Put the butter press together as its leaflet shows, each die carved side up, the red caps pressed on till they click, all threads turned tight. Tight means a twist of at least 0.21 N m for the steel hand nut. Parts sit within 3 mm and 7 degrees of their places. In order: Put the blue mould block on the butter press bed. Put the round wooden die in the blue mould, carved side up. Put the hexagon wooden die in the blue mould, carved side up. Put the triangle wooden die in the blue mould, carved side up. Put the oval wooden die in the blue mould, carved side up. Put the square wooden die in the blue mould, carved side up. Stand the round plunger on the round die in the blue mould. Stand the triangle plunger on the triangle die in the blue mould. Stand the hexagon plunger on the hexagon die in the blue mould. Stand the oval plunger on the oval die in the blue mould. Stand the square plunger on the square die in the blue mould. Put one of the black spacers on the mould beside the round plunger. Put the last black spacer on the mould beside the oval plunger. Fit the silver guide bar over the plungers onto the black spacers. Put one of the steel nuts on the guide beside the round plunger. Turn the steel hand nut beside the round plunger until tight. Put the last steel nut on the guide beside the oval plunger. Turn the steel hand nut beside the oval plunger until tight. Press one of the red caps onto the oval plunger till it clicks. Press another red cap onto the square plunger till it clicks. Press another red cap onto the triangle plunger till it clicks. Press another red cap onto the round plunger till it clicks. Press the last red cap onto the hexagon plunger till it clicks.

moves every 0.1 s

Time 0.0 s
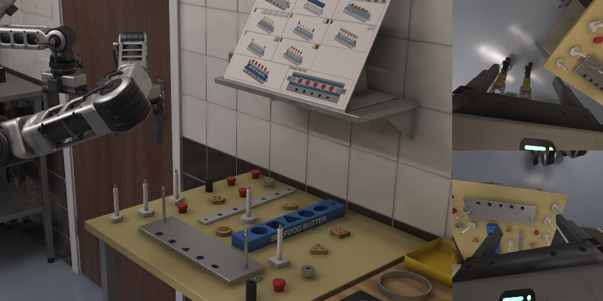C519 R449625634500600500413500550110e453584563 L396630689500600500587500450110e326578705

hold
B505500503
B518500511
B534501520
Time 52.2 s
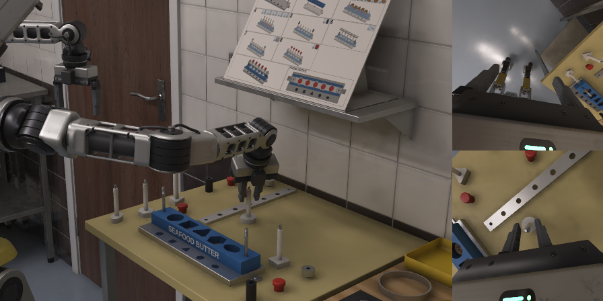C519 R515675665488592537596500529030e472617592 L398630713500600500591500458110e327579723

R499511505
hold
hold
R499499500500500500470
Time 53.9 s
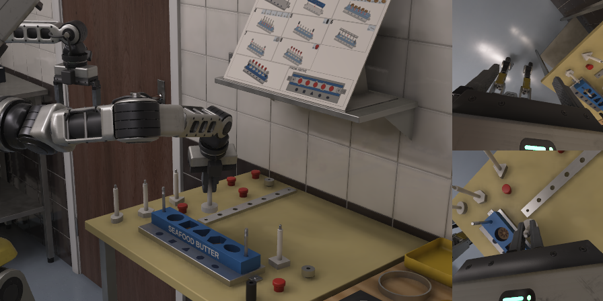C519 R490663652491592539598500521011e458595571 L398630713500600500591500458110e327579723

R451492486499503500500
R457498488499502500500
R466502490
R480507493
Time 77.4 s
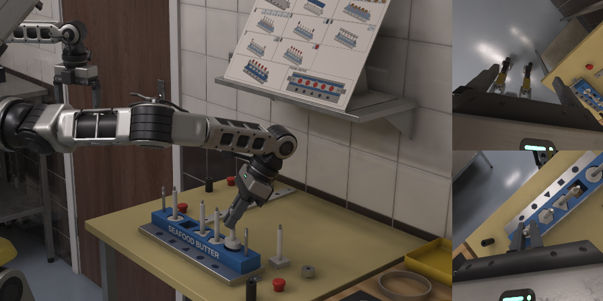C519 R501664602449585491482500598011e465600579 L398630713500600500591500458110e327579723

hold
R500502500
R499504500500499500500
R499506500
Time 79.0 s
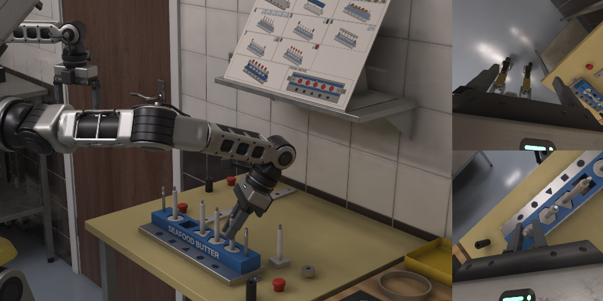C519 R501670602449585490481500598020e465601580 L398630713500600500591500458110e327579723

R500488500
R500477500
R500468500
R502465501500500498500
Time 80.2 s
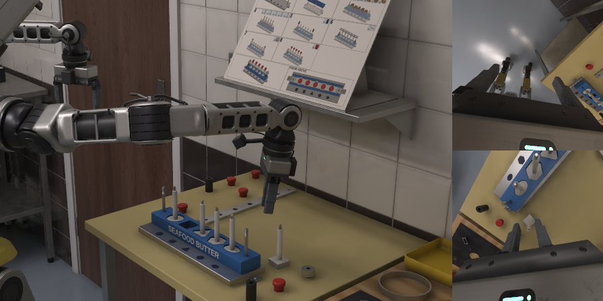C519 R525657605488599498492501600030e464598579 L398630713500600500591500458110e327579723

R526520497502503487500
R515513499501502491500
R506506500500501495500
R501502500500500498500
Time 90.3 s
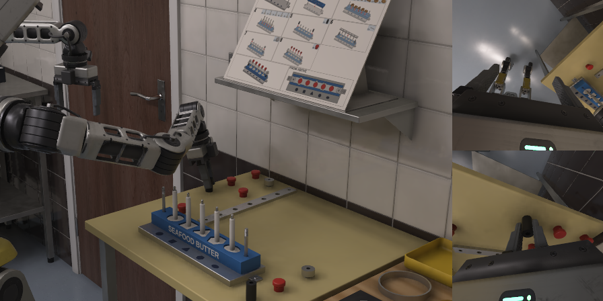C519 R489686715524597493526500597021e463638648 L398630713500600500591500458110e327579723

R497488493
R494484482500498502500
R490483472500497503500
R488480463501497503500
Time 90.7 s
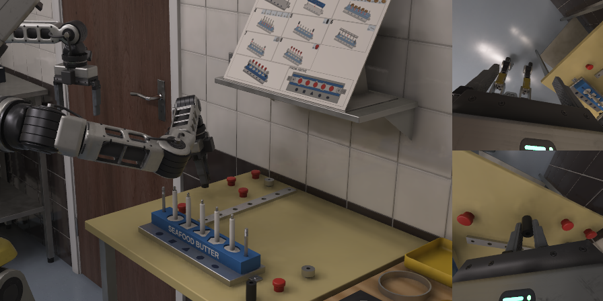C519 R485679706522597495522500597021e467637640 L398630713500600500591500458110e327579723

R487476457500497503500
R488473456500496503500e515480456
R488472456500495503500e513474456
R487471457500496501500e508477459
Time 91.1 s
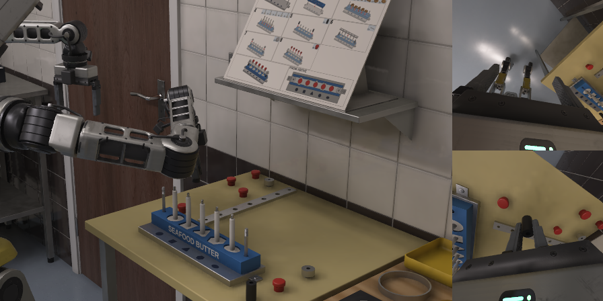C519 R480667687519598497516500599021e473630621 L398631713500600500591500458110e327579723

R485472458500496499500e504480460
R482475457499496498500
R479478457499497498500
R476483457499498498500
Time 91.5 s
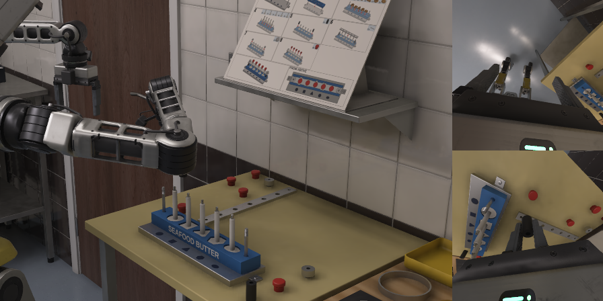C519 R473658671523597498511499599021e474621603 L398631713500600500591500458110e327579723

R474489457499498498500
R476494462
R481498471499499500500
R488504483
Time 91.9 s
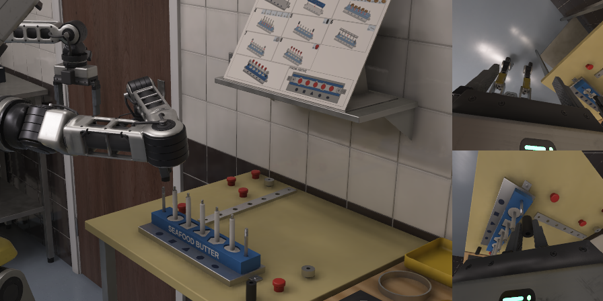C519 R463655654525597498509500600021e470611588 L398630713500600500591500458110e327579723

R494508492
R498506497
hold
hold
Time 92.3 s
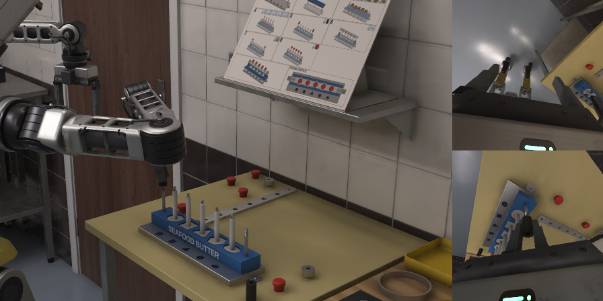C519 R462657653525597497509500600021e469610585 L398630713500600500591500458110e327579723

R500502500
R500504500
R500506499
R500507499
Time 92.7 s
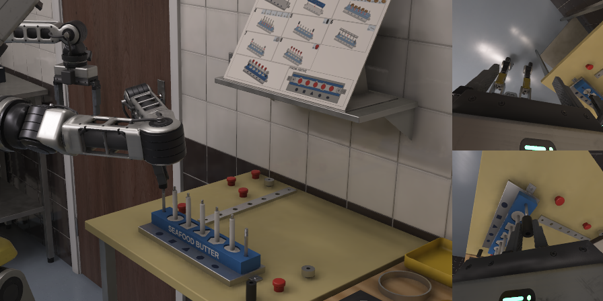C519 R462658653525597497509500600021e469609585 L398630713500600500591500458110e327579723

R500507500
R500507501
R500507501
R500507500
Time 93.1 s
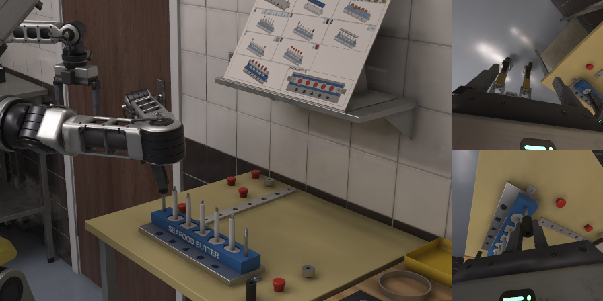C519 R462661653525597497509500600021e469610585 L398630713500600500591500458110e327579723

R500506500
R500506500
R500504500
hold
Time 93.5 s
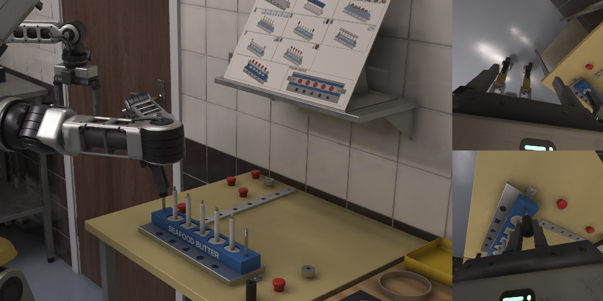C519 R462664653525597498509500600021e469610585 L398630713500600500591500458110e327579723

hold
R500508500
R500517500
R500520500
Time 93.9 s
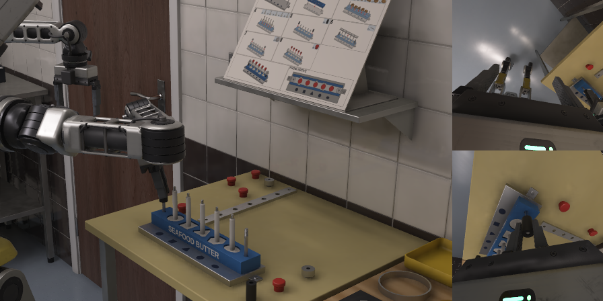C519 R462669653525597497509501600021e469610585 L398630713500600500591500458110e327579723

R500518500
R500515500
R500511500500499500510
R500506500
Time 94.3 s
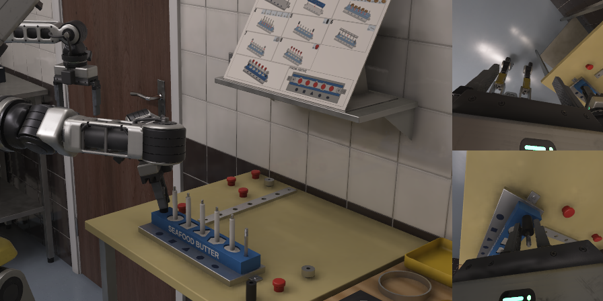C519 R462674653525597497508501600031e469611586 L398630713500600500591500458110e327579723

hold
hold
R500497500
R500486500
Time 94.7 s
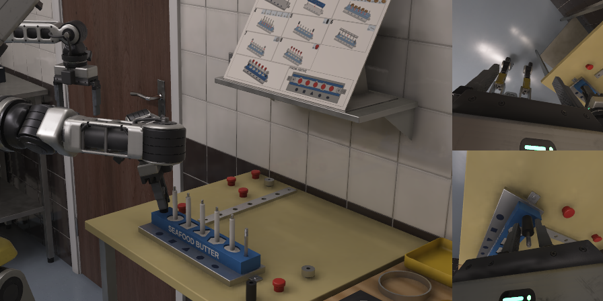C519 R462673653525597498508501600031e469611586 L398630713500600500591500458110e327579723

R500473500
R500465499500501500500
R501464497500502501500
R505471488500505502500
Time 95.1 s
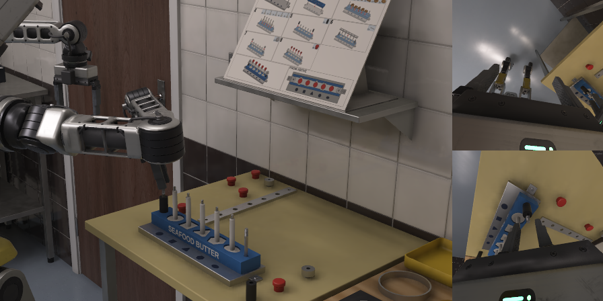C519 R462659652524597498510500600031e468609584 L398630713500600500591500458110e327579723

R510479476500509503500
R515484464500513504500
R519488455500516504503e463470457
R522492451500517504500
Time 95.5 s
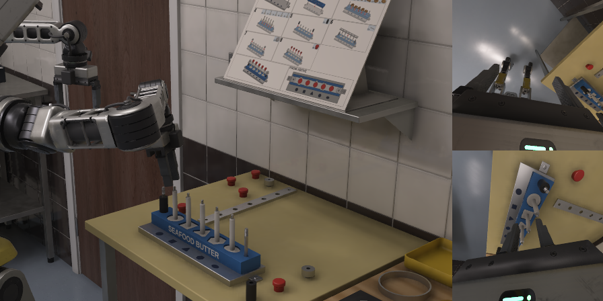C519 R469653635517598493530501595034e457597569 L398631713500600500591500458110e327579723

R523496450500517503500
R524500451501517503500
R525503452501516503500
R526506453501516502500
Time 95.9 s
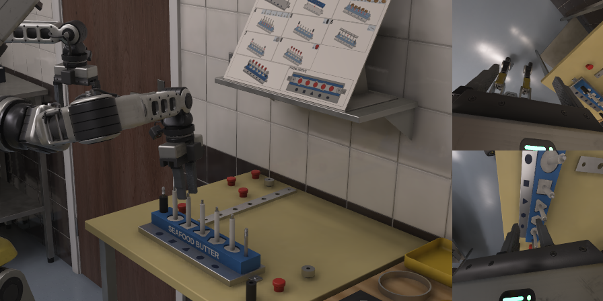C519 R480653614510599491553502585034e441590557 L398630713500600500591500458110e327579723

R526508454501515502500
R527510455502514502500e487504491
R528513455502514502500
R529516456502513502500
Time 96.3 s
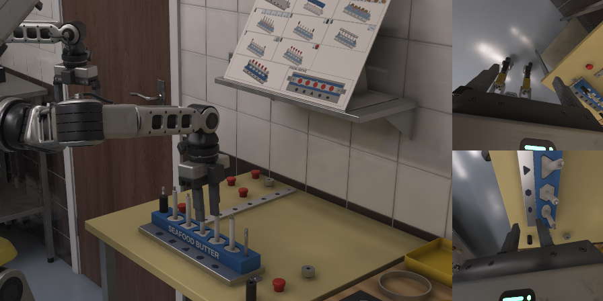C519 R490657597506600493568501573034e435590553 L398630713500600500591500458110e327579723

R529517458502513501500
R529519460502512501500
R530521462502511501500
R530523463502510501500e515517504
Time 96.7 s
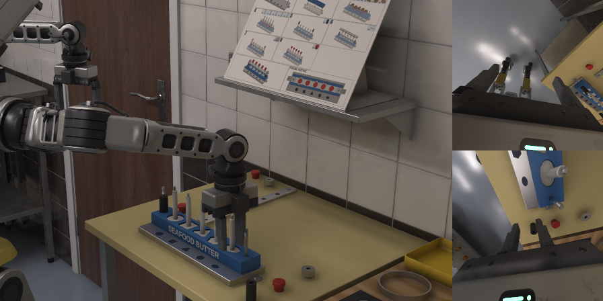C519 R503665578502600496580501559034e437594553 L398630713500600500591500458110e327579723

R528524467502509501500
R522522475502507501500
R516517484502504501500
R509509493
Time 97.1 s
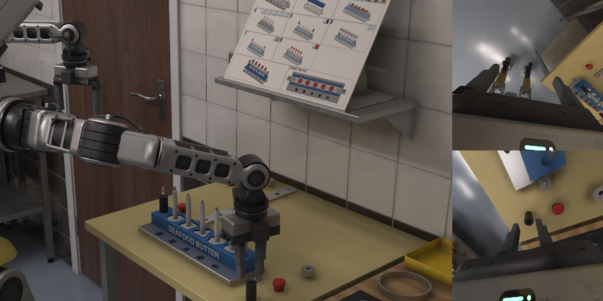C519 R513675566499600500586501550034e444601556 L398630713500600500591500458110e327579723

hold
R500500500500500499500
hold
hold
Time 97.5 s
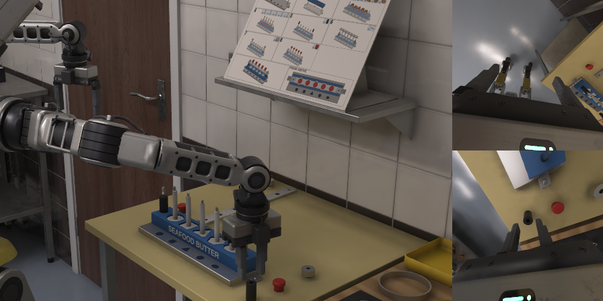C519 R514675566500600500586500550034e445601556 L398630713500600500591500458110e327579723

R500508501
R500517501
R501520501
R500517501
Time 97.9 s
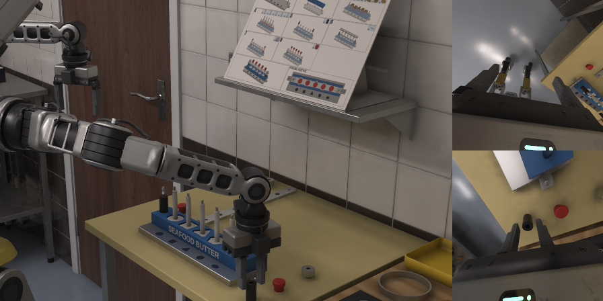C519 R514682566500600500586500550034e446603557 L398630713500600500591500458110e327579723

R500515500
R500513500
R500508500
hold
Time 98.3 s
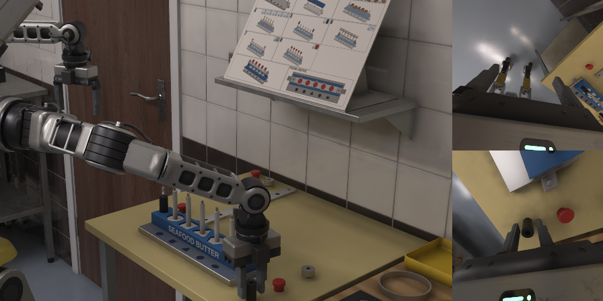C519 R514687566500600500586500550034e447604557 L398630713500600500591500458110e327579723

hold
R500500500500500500466
hold
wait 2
R500499501
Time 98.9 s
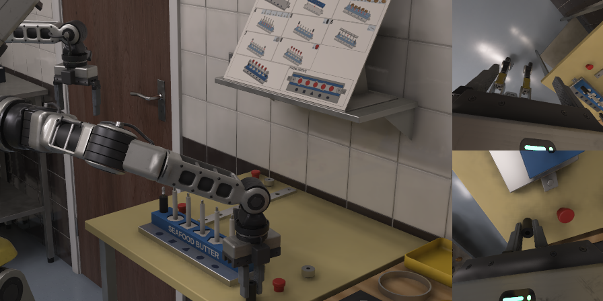C519 R514687566500600500586500550021e447604557 L398630713500600500591500458110e327579723

R500491503
R499482506501501501500
R500471513502502501500e496494498
R502462519502503500500e495492498
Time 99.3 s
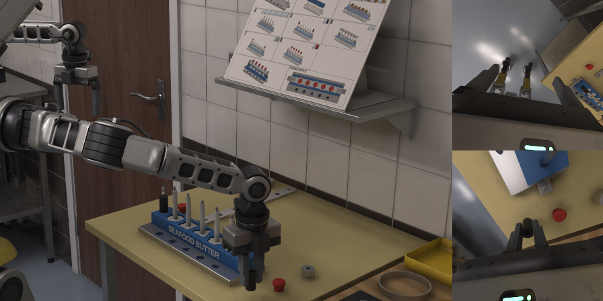C519 R514679570499600501587500549021e446602557 L398630713500600500591500458110e327579723

R503455521500503500500e498489501
R503454522499503500500
R500461527499503500500
R497470532499503500500
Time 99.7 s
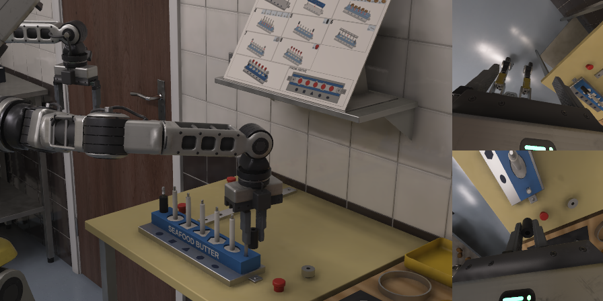C519 R514660580500600501589500545021e446597558 L398630713500600500591500458110e327579723

R494481534
R492491532500501500500
R494502522
R497508511
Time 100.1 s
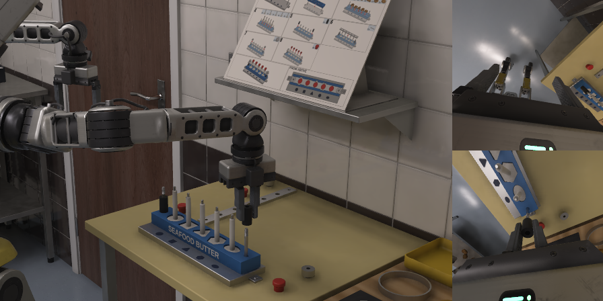C519 R512656592500600500590500543021e447595560 L398630713500600500591500458110e327579723

R499507503
hold
hold
hold
hold
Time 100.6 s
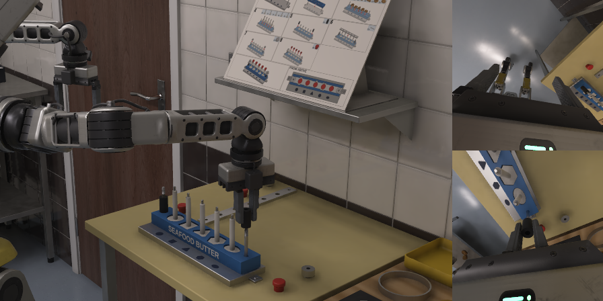C519 R511657593500600500590500543021e447596560 L398630713500600500591500458110e327579723

R500502500
R501504500
R501505501
R500506500
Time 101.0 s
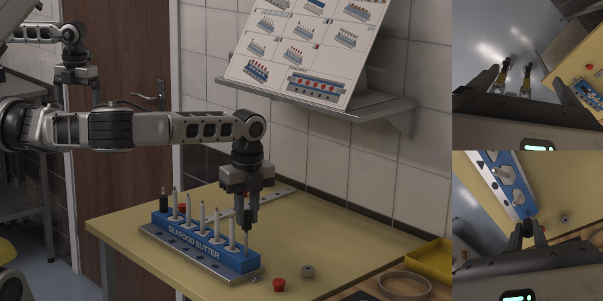C519 R512659593500600500590500543021e448596560 L398630713500600500591500458110e327579723

R499507500
R500507500
R500507500
R500507500
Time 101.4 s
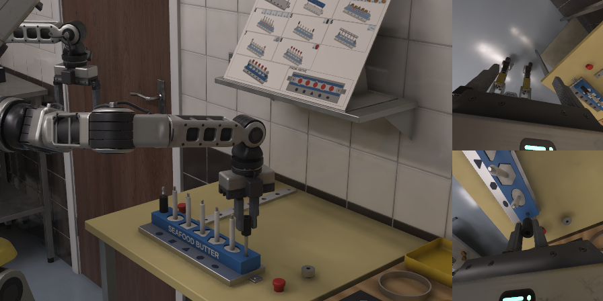C519 R511662593500600500590500543021e448596560 L398630713500600500591500458110e327579723

R500507500
R500506500
hold
R500501500
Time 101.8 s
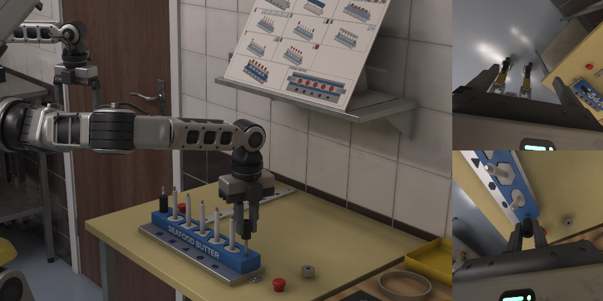C519 R511664593500600500590500543021e448597560 L398630713500600500591500458110e327579723

hold
hold
R500508500
R500517500
R500520500e504507501
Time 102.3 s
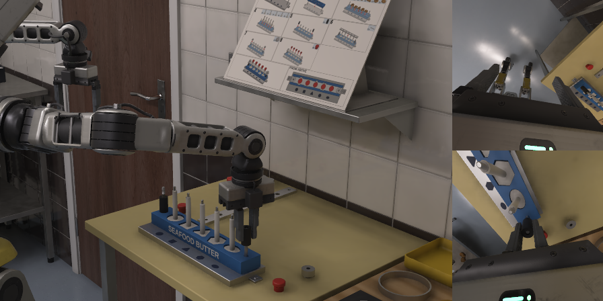C519 R511668593500600500590500543021e449597561 L398630713500600500591500458110e327579723

R500519500
R500515500
R500511500500500500510
R500506500500500500509
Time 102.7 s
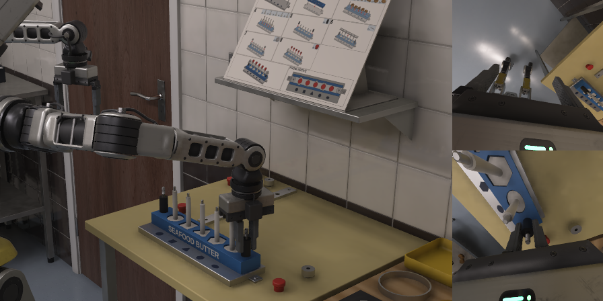C519 R511675593500600500590500543031e450599561 L398630713500600500591500458110e327579723

hold
hold
R500498500
R500486500
R500473500
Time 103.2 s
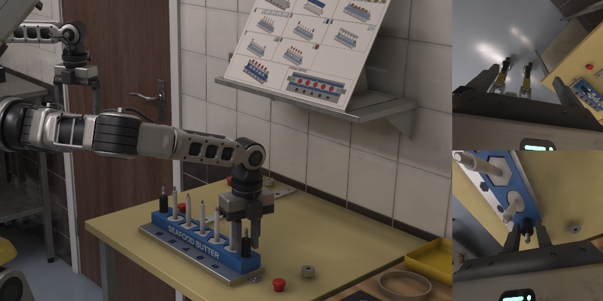C519 R512673593500600500590500543030e450599561 L398631713500600500591500458110e327579723

R500465500500502500500
R501463502500503501500
R506469511500507501500e506498506
R510478522499510500500e514503512
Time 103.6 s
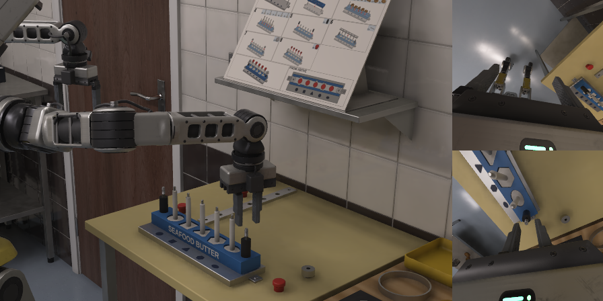C519 R512658595500600500593500538030e449596561 L398630713500600500591500458110e327579723

R511488533499513500500e520508517
R509496540500516501514
R506507546500518501500
R503516549500519501500
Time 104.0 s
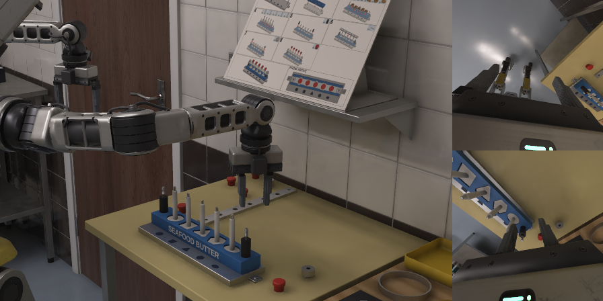C519 R516656612499600499599501516044e459600570 L398630713500600500591500458110e327578723

R499522549501518501500
R497525548502518500500
R495527548502518500500
R494528547501518500500
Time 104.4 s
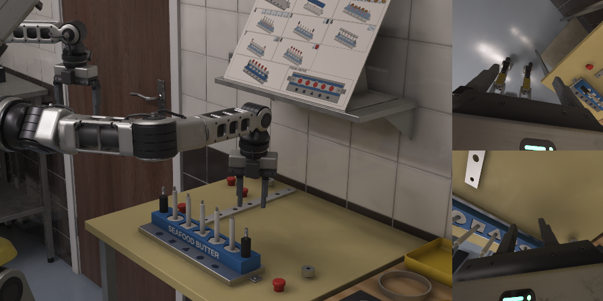C519 R515665631498600501600502492044e466607580 L398630713500600500591500458110e327579723

R495527548501518500500
R496525548501518499500
R496523549500519499500
R498521549500519499500
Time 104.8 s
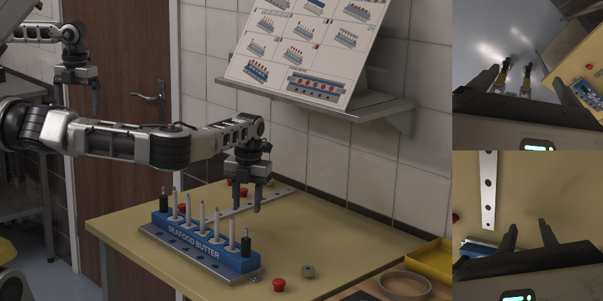C519 R513678654499600502592502461044e472617594 L398630713500600500591500458110e327579723

R500517550500519499500
R502512550500519500500
R504507549499519500500
R507503547499517499500
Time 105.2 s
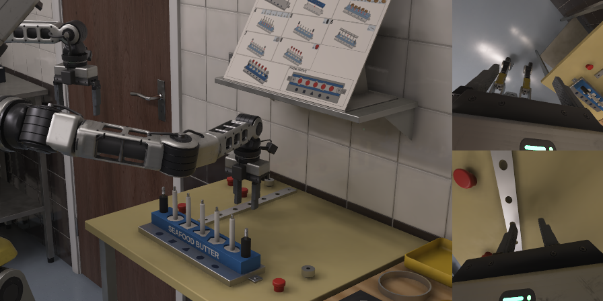C519 R513683673499600502580502440044e474627615 L398630713500600500591500458110e327578723

R507501537499513499500
R506500525499509500500
R505499512499505500500
hold
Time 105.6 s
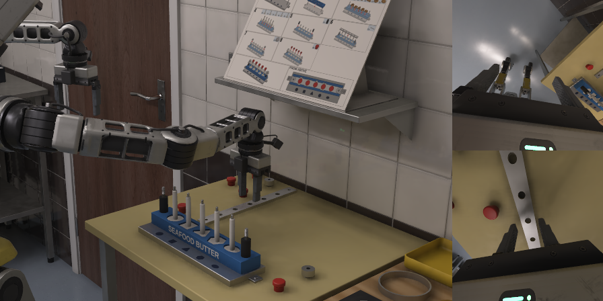C519 R516683688499600500567500426044e472628631 L398630713500600500591500458110e327578723

hold
hold
hold
hold
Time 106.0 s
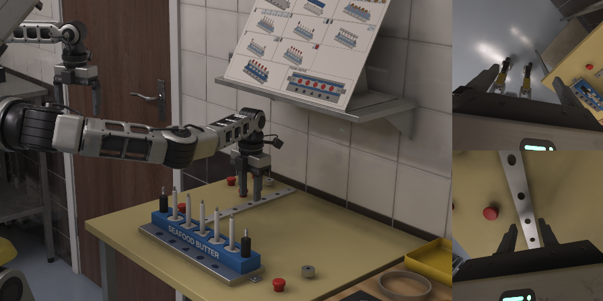C519 R516683688500600500567500426044e472628631 L398630713500600500591500458110e327579723

R500507500
R500513500
R500515500
R500513500
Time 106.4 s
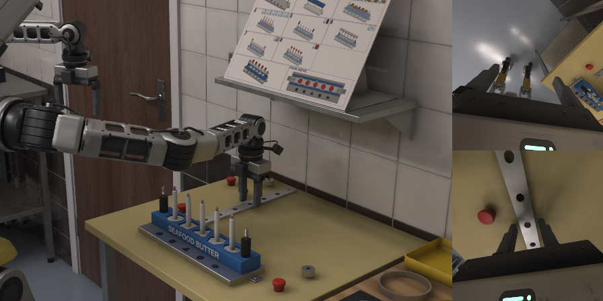C519 R516688688500600500567500426044e472629631 L398630713500600500591500458110e327579723

R500507500
R500502500
hold
R500500500500500500460
R500500500500500500460
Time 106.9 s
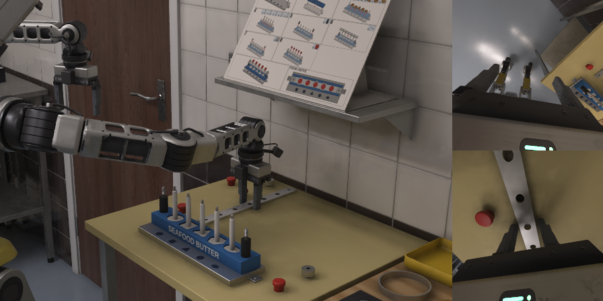C519 R516690688500600500567500426032e471630632 L398630713500600500591500458110e327579723

R500500500500500500468
hold
R500496500500499500500
R500491499500496500500
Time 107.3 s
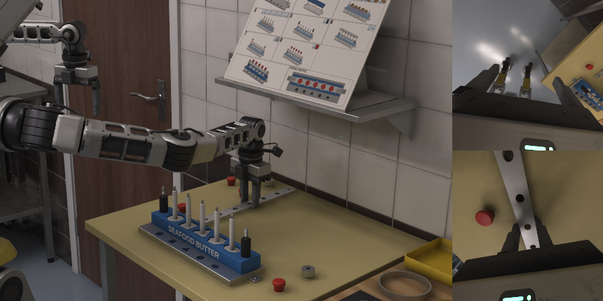C519 R516689688500600500568500427032e471630631 L398631713500600500591500458110e327579723

R501487495501491500500
R502488490501486500500
R504491482501483500500
R504494476501482501500
